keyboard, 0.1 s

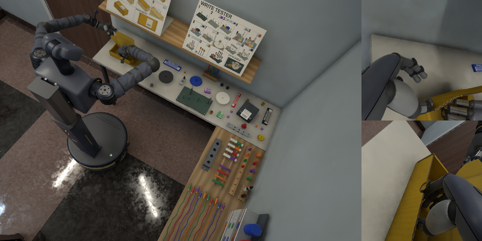R -270 1505 1222, 10 97 23, -85 -4 52, 23, tips 14 27 124, 21 65 125, 4 65 125, -13 66 122, -28 68 109. L -353 1427 1358, 66 38 -65, -53 -37 -76, 39, tips 15 -21 124, 24 -75 125, 6 -75 125, -10 -40 66, -21 -39 60. Base. Camera 2324, 11 90 41, 99 -12 0

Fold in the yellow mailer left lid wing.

R> x1 index 0 1 0 L> a1 s8 z3 thumb 0 1 0
